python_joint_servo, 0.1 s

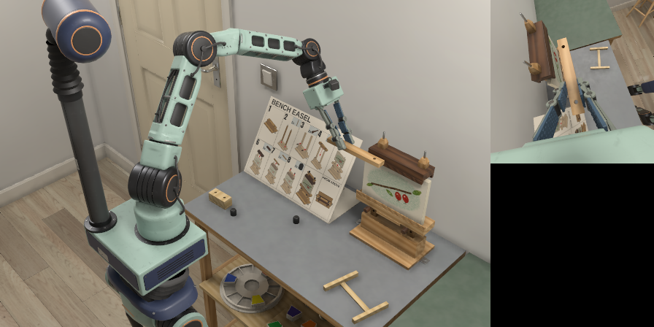R joints -24 36 -38 83 -15 64 -91, 579 -168 361, 0 -57 -82, -100 0 0, 25. Torso joints 438. Base. Camera -600 -1084 1350, 53 61 -58, 74 -68 -4
arm.servo_j([-0.419, 0.631, -0.663, 1.442, -0.256, 1.109, -1.588])
arm.gripper.move(0.025)
torso.move(0.438)
base.move(0.000, 0.000, 0.000)

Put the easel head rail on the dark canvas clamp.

arm.servo_j([-0.329, 0.656, -0.653, 1.291, -0.237, 1.185, -1.682])
arm.gripper.move(0.000)
